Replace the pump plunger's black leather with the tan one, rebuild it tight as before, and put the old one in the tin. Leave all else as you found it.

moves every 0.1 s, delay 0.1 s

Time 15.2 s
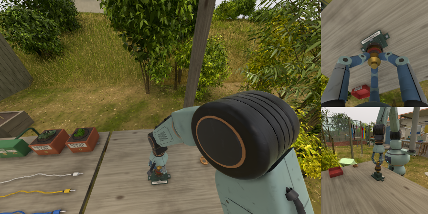C537 R501661321500600500429500570024t500479646i517510646m482510646e531532273

R500499500500444500500
R500499500500444500500
R500499500500445500500
R500499500500445500500
R501499500500445500500
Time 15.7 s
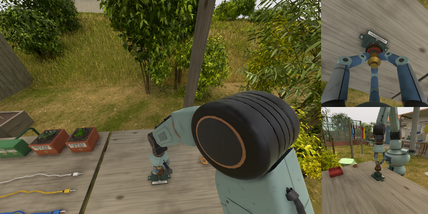C537 R501661321500600500403500474024t500479646i517510646m482510646e531532273

R501499500500444501500
R500499500500444500500
R500499500500445500500
R500499500500444500500
R500499500500447500500
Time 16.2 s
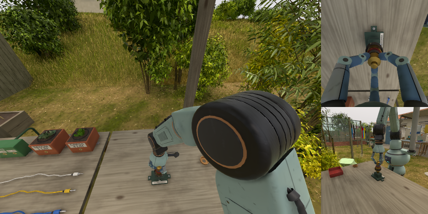C537 R502661321500600500474500403024t500479646i517510646m482510646e531532273

R500499500500457500500
R500500500500469500500
R500500500500483500500t500517492i479487488m522486487
Rt500514494i484490491m518489490
hold
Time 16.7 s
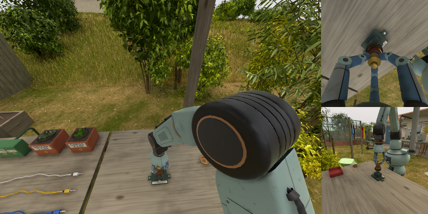C537 R502661321500600500532500405025t500479646i517510646m482510646e531532273

hold
R500499500500503500500t500507497i491494496m509494496
R500499500500508500500t500501500i499500500m501500500
R499499501500517500500t500498500i502501500m498501500
R499500501500527500500t500496500i503502500m496501500
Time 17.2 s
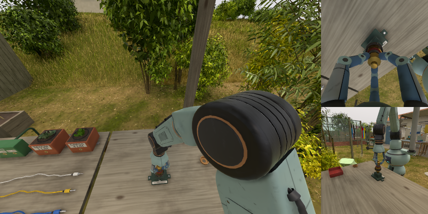C537 R502660321500600500527500404027t500478647i518510647m481511647e531532273

R500500500500539500500t500494499i505503499m495502499
R500500500500548500500t500496500i504504499m495502499
R500500500500552500500i503503500m498502500
R500500500500553500500i501501500
R500500500500554500500
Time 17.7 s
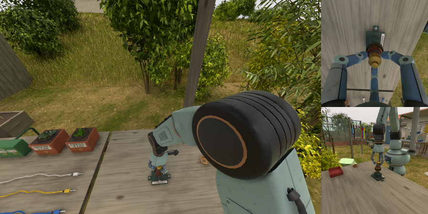C537 R501660322500600500446500416039t500473647i524514646m476514646e531532273

R500500500500553500500
R500500500500553500500
R500500500500553500500
R500500500500554500500
R500500500500554500500
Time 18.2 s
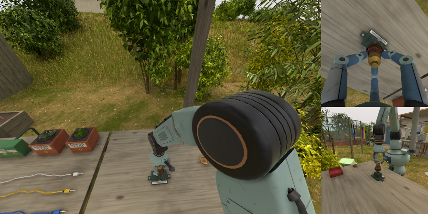C537 R501660322500600501400500501039t500473647i524514646m476514647e531532273

R500500500499553500500
R500500500500553500500
R500500500500553500500
R500500500500553500500
R500500500500554500500
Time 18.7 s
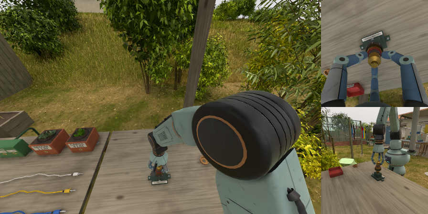C537 R501660322500600500446500584039t500473647i524514646m476514647e531532273

R500500500500553500500
R500500500500552500500
R500500500500554500500
R500500500500554500500
R500500500500554500500
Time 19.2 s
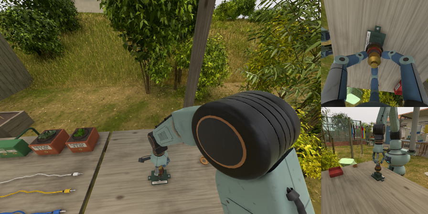C537 R501660322500600500533500594039t500473647i524514646m476514647e531532273

R500500500500553500500
R500500500500553500500
R500500500500553500500
R500500500500552500500
R500500500500542500500
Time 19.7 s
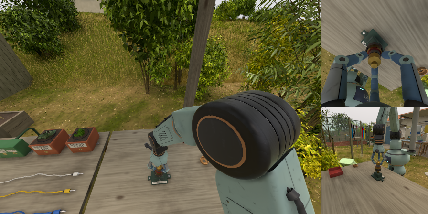C537 R501660322500600500599500514039t500473647i524514646m476514647e531532273

R500500500500530500500
R500500500500516499500
R500500500500505499500
hold
hold
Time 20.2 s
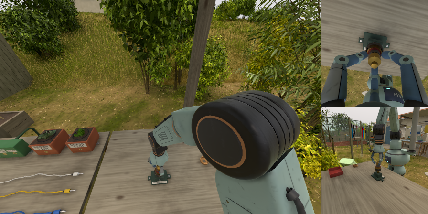C537 R501660322500600500597500476039t500473647i524514646m476514647e531532273

Rt500505500i496498500m504497500
hold
Rt500505500i497498500m504497500
Rt500505500i496498500m505497500
Rt500505500i497498500m505497500
Rt500500499i496498501m501500500
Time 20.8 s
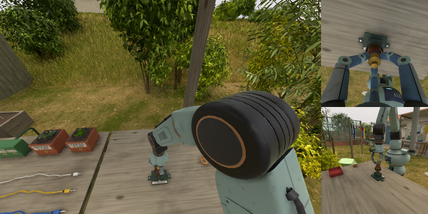C537 R501660322500600500597500476029t500478647i519512646m480511647e531532273

Rt500503498i498498499m504498498
Rt500509497i492495496m510494495
Rt500512496i489493494m514492493
Rt500511496
R500499500500496500500
R500499500500489500500
R500499500500475500500
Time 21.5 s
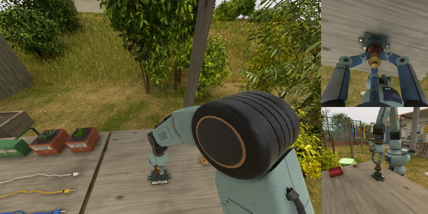C537 R501660322500600500598500481026t500480647i518511646m481511647e531532273

R500499500500459501500t500511495i488493494m514491493
R501499500500449501500i489493494
R501499500500445500500t500512495i487492493m515491492
R500499500500444500500t500513494i486491492m517491491
R500499500500444500500t500514494i485491492m517490491
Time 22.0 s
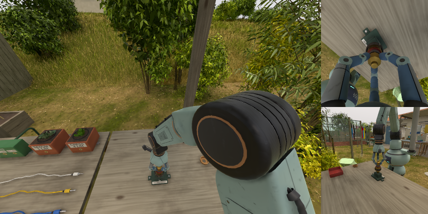C537 R501660321500600500580500560025t500480647i518511646m481510647e531532273

R501499501500445500500
R500499501500445500500
R500499501500445500500
R500499501500446501500
R500499501500445501500
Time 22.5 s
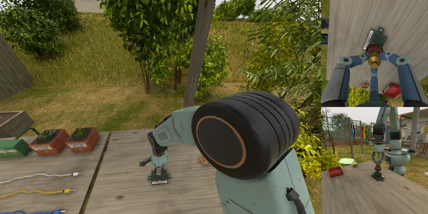C537 R501660322500600500490500600025t500479647i517511646m481510647e531532273

R500499501500444500500
R500499501501445500500
R500499501500445500500
R500499501500446500500
R500499501500445501500
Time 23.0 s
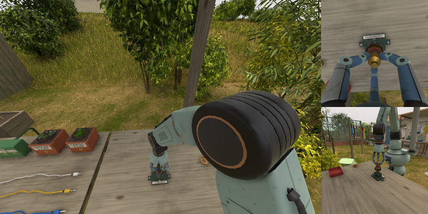C537 R501660321500600500406500533025t500480647i518511646m482510647e531532273

R500499501500445501500
R500499501500445500500
R500499501500445500500
R499499501500445500500
R500499501500445500500
